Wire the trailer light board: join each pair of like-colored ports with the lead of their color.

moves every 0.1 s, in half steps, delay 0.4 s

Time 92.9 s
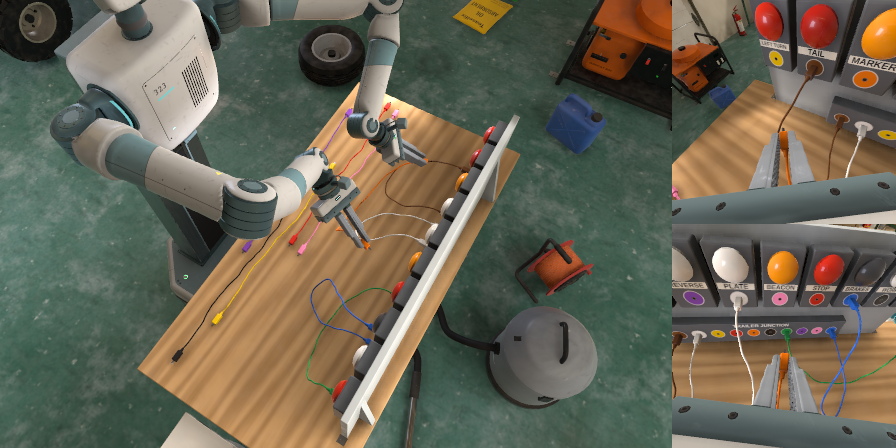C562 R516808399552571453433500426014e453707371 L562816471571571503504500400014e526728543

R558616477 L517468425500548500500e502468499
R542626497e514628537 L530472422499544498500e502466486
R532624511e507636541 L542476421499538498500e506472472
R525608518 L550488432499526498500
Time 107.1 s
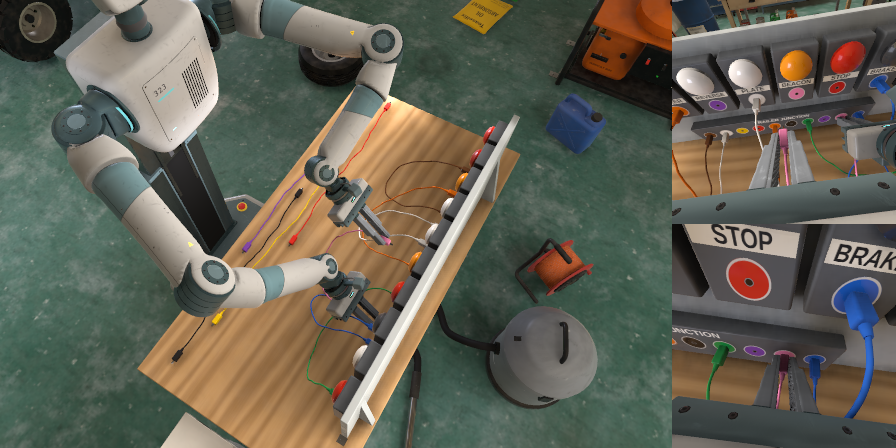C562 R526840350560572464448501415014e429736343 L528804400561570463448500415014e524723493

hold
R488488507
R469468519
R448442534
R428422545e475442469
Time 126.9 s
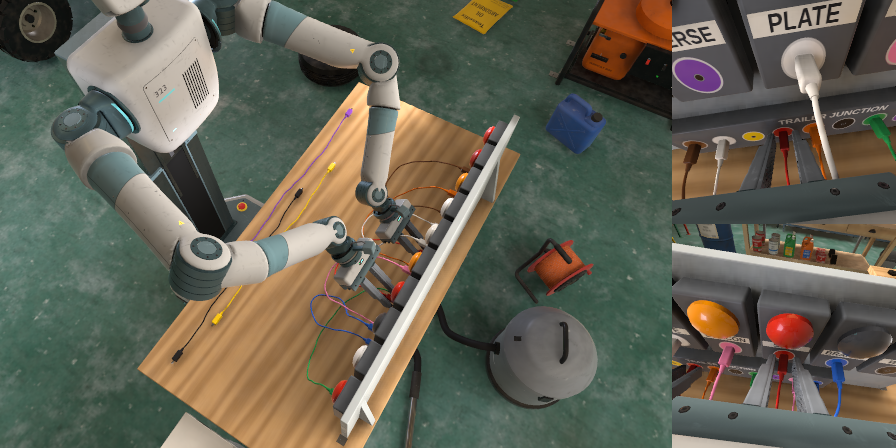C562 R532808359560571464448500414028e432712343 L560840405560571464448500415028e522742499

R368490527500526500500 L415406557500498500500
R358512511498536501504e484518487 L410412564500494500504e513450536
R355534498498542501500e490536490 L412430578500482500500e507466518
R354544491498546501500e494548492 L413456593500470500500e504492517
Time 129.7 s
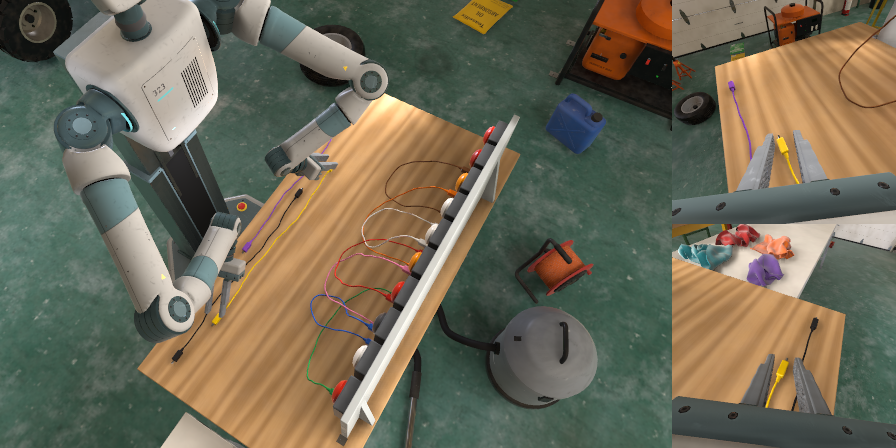C562 R407846362481571432404500527032e402761335 L490845492552570548568500427032e517758500

R498542497500508497500 L506542508500500503500
R498554494 L507554509
R498548494 L506548508
R498530497 L504530505
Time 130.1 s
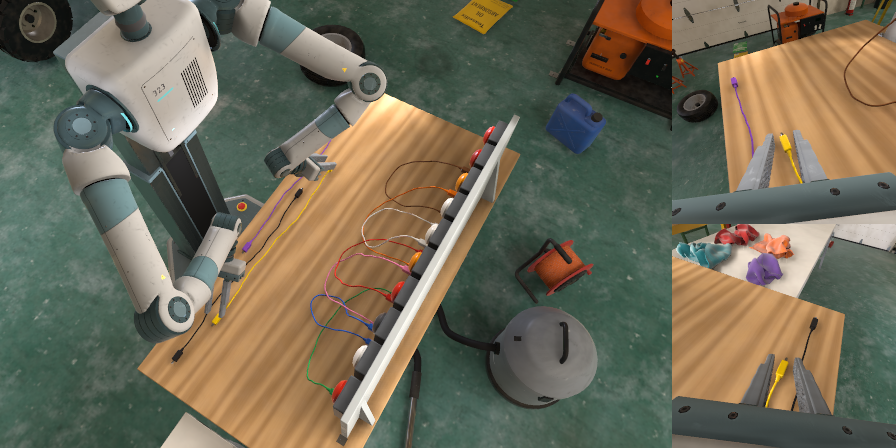C562 R407846362480571432404499528032e402760334 L489846493552570549569500428032e516759501

L500514503
hold
hold
R498498501500500500468 L498498501499500498468
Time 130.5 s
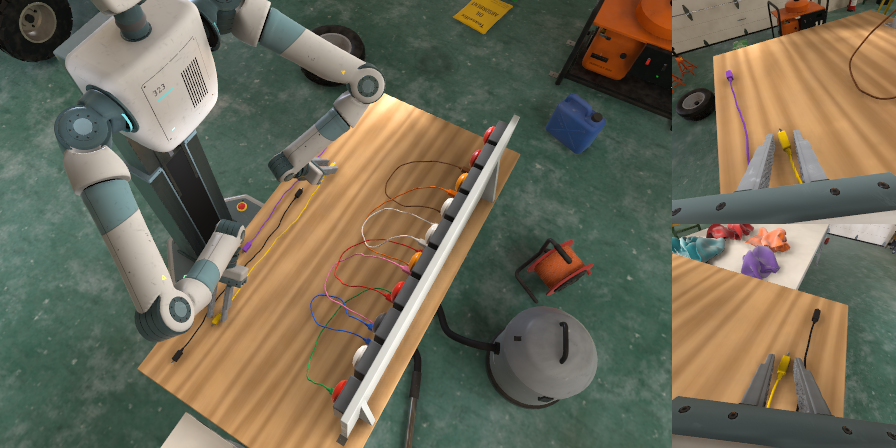C562 R407854360478571433405500531032e401764336 L490854494551571549569501428032e515762502

R498498501
hold
L500500503
hold
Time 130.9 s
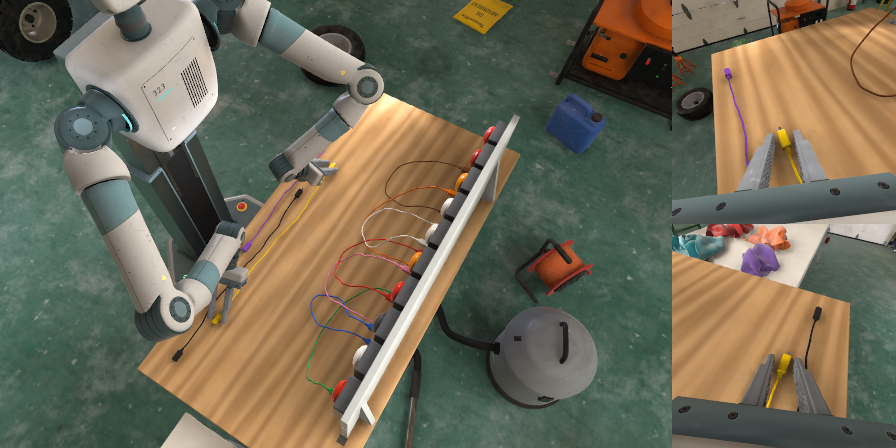C562 R407855360478571433405500531028e401764336 L490856494551571549569501428032e515763502

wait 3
L500500503
hold
hold
R512468498500496500500 L503484498500504500500
R527436496500488500500 L509466493500506500500
R551404500500480500500 L517442483500510500500
R570392508497474500500e566418496 L524430478500514500500
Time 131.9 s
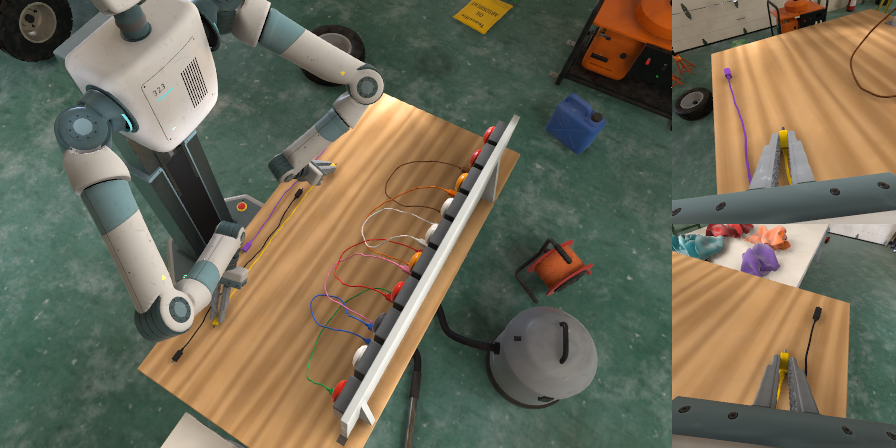C562 R407855360478571433405500531014e401764336 L490855494551571549569500428014e515763502

R593396523497470500500e597412515 L532422477500518500500
R610406538497466500500e613414532 L544422478500522500500
R621428552498464501500e628416554 L556426481500524500500
R628444564498464501500e623430568 L567432485500528500500
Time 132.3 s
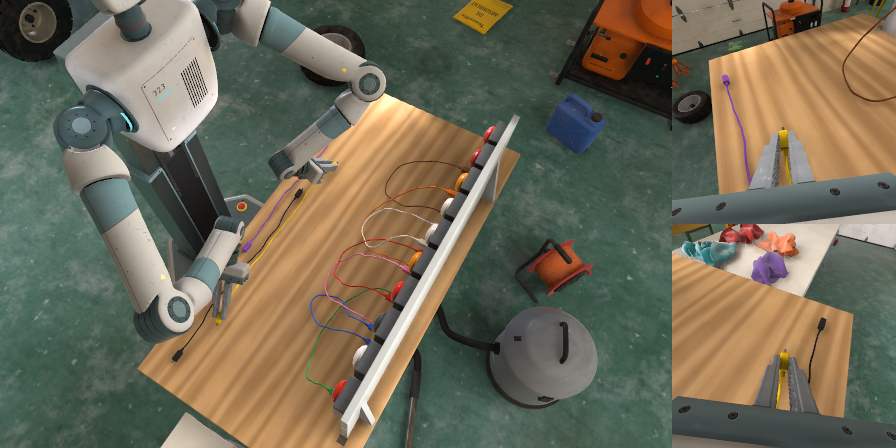C562 R412846360483572432403500524014e402759334 L492850492553571547566500425014e516760502

R632456569498464501500e610442571 L575440488500530500500
R632462572500464500500e591454568 L581448492502532499500
R632464572502464499500e579456567 L585458494502532499500
R632464572502464499500 L587464494500532497500
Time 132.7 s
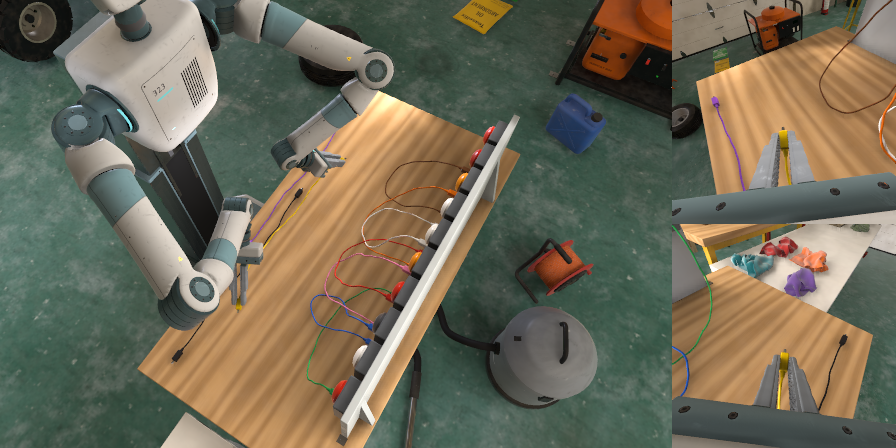C562 R430831366497571430400501505014e419746338 L500838488558571540556500417014e521749502

R633464573500464500500 L590468497499532498500e518428565
R631464574500464500500 L588468498500532500500e517446594
R632464576499462498500 L588470498500532500500e513462618
R631464574500462497500 L588470498500534500500e504480633
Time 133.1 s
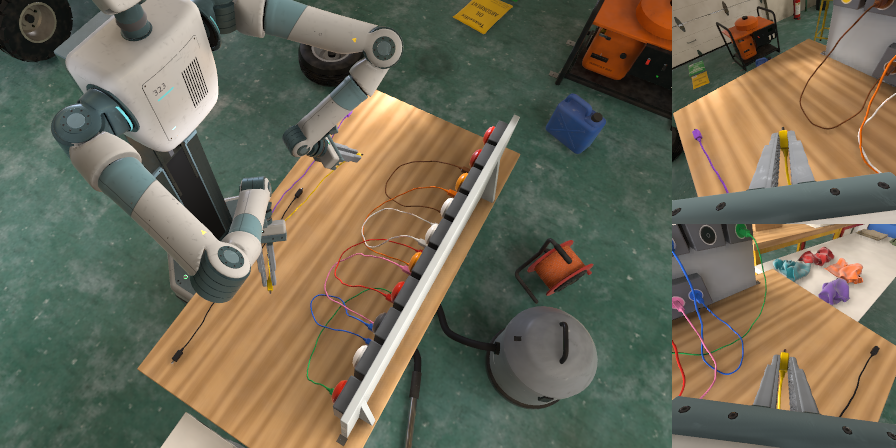C562 R452825378511571430401500485014e436737350 L513830487564571529541501409014e525735507

R631464574500462497500 L588468498499534498500e497484641
R630464573502464499500 L588468498499534498500e489490640
R630464573502464499500 L589468496499534498500e482494637
R630464573502464499500 L589470496499534498500e475498632
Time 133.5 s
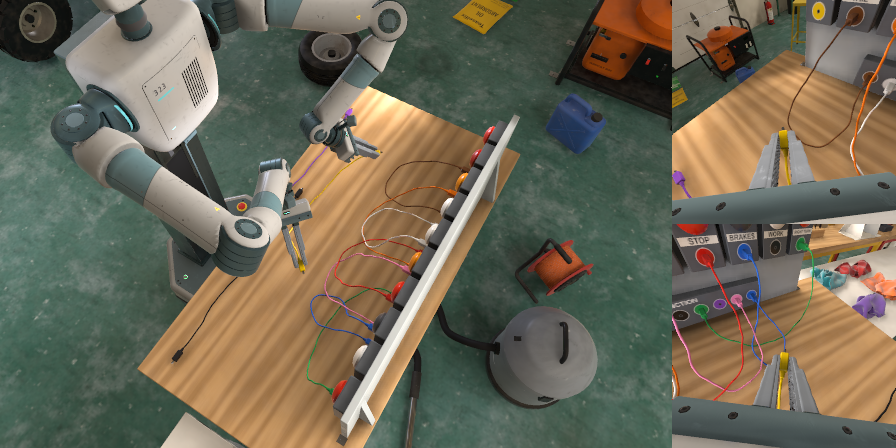C562 R473820390524570433406500465014e446730362 L528825487568571517524501403014e528725520

R631464574502462499500e525478547 L587470497499534498500e471500623
R630462576500462500500e523482545 L587468497499534498500e466502614
R628464574500462500500 L584468497499534498500e463510607
R628464574500462497500 L584468497500532500500e468498587
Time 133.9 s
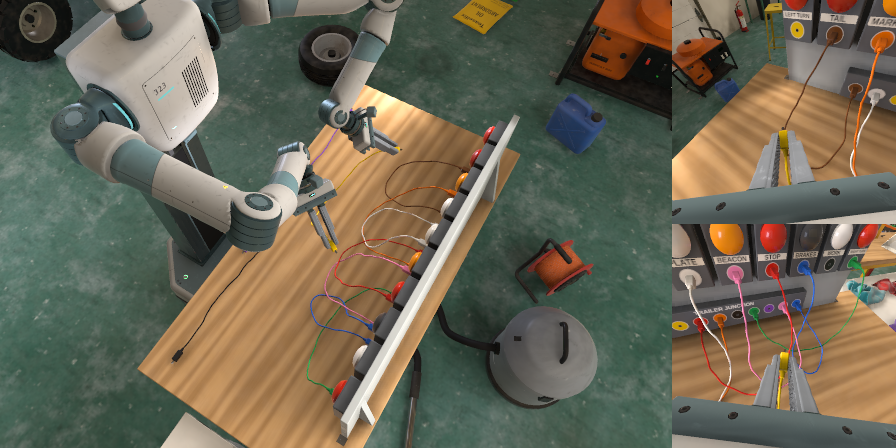C562 R495814402537571440415500447014e453722372 L543821487570571504505500400014e527723543

R628464574500462497500 L586468498499532498500e472486571
R630466570500464497500 L584468497499534498500e473488560
R634478552502468499500 L584468497499534498500e476492550
R635498528502472499500 L584468497500532500500
